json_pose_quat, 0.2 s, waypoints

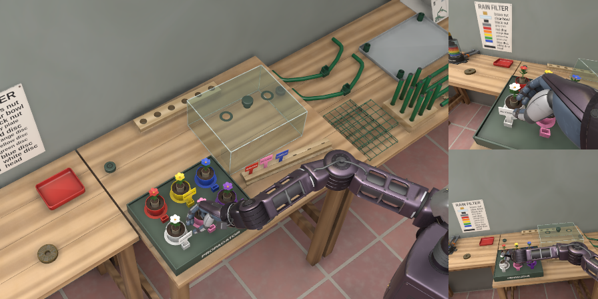R 628 181 126, 30 51 -80, 91 -41 7, 15, tips 12 26 105, 20 53 105, 5 53 105, -8 34 56, -18 33 49. Base. Camera 143 793 1511, 33 -50 -80, -81 -58 3
{"arm": {"position": [0.628, 0.181, 0.126], "rotation": [0.139, -0.791, -0.526, -0.280], "gripper": 0.015, "thumb": [0.012, 0.026, 0.105], "index": [0.020, 0.053, 0.105], "middle": [0.005, 0.053, 0.105], "ring": [-0.008, 0.034, 0.056], "little": [-0.018, 0.033, 0.049]}, "base": [0.000, 0.000, 0.000]}

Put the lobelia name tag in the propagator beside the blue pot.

{"arm": {"position": [0.603, 0.028, 0.156], "rotation": [0.112, -0.809, -0.518, -0.255], "gripper": 0.016, "thumb": [0.012, 0.025, 0.105], "index": [0.020, 0.054, 0.105], "little": [-0.017, 0.033, 0.049]}}
